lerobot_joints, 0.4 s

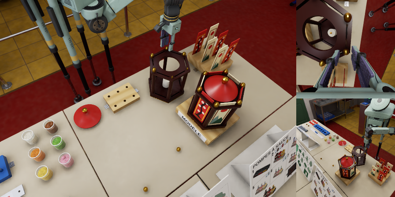R joints -62 117 71 99 60 102 63, 674 35 229, 1 0 -100, -95 32 -1, 34. Torso joints 584. Base. Camera 1018 -648 902, -30 46 -84, 82 57 2
{"j1.pos": -61.5, "j2.pos": 117.2, "j3.pos": 70.8, "j4.pos": 98.6, "j5.pos": 59.7, "j6.pos": 102.3, "j7.pos": 63.3, "grip.pos": 28, "t1.pos": 583.8, "forward.pos": 0.0, "left.pos": 0.0, "turn_left.pos": 0.0}

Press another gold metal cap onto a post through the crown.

{"j1.pos": -61.2, "j2.pos": 117.8, "j3.pos": 70.3, "j4.pos": 97.3, "j5.pos": 59.3, "j6.pos": 103.2, "j7.pos": 63.7, "grip.pos": 28, "t1.pos": 583.7, "forward.pos": 0.0, "left.pos": 0.0, "turn_left.pos": 0.0}
